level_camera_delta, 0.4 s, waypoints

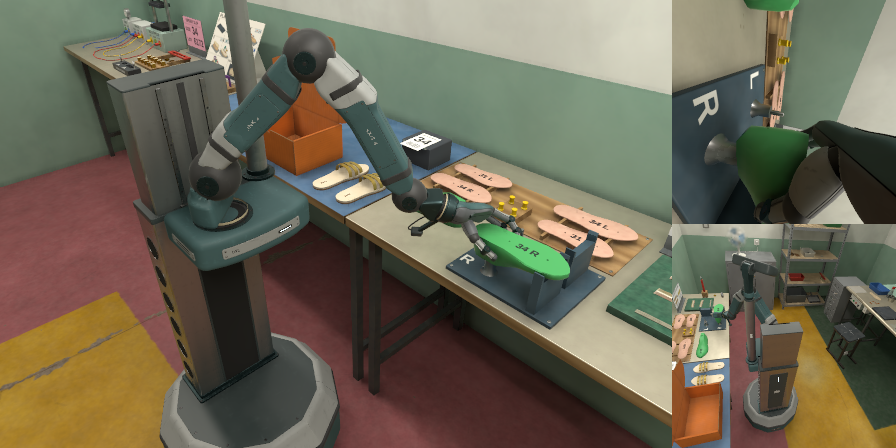R 343 658 884, 59 54 -60, 77 -14 63, 59, tips 16 8 124, 25 80 125, 7 85 125. Base. Camera 748, -2 55 83, 100 4 0

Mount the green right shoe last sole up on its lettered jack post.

R499498500500500500529t500488499i499517500m499516500 B500500500
